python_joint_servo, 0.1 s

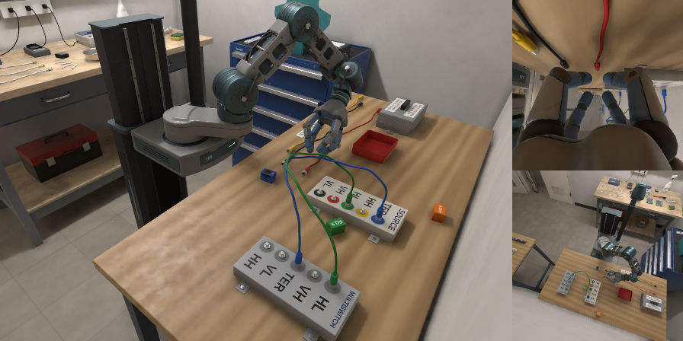R joints -30 -33 40 102 77 66 37, 447 178 67, 5 -77 -64, 76 -38 53, 33, tips 0 -26 158, 26 0 157, 0 25 157, -26 0 157. Torso joints 582. Base. Camera 816 -606 583, -49 65 -58, 79 62 2
arm.servo_j([-0.530, -0.575, 0.697, 1.780, 1.339, 1.154, 0.645])
arm.gripper.move(0.033)
arm.move_thumb(0.000, -0.026, 0.158)
arm.move_index(0.026, 0.000, 0.157)
arm.move_middle(0.000, 0.025, 0.157)
arm.move_ring(-0.026, 0.000, 0.157)
torso.move(0.582)
base.move(0.000, 0.000, 0.000)

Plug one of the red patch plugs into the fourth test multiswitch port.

arm.servo_j([-0.430, -0.680, 0.648, 1.921, 1.134, 1.099, 0.881])
arm.move_thumb(0.000, -0.027, 0.158)
arm.move_ring(-0.025, 0.000, 0.157)
